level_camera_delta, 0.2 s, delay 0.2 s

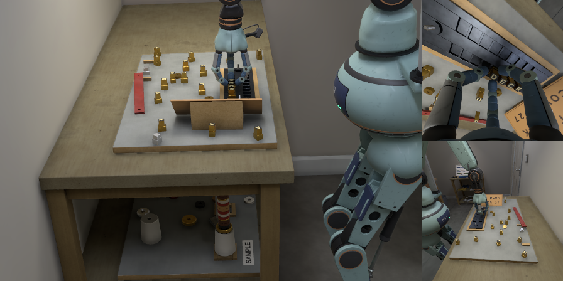R 27 667 1536, -1 100 0, 2 0 -100, 22, tips 0 -18 147, 17 10 147, -17 10 147. Base. Camera 722, -2 49 87, 100 4 0

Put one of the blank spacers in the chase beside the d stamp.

R500498500500500500499t500499500m501499500 B500500500
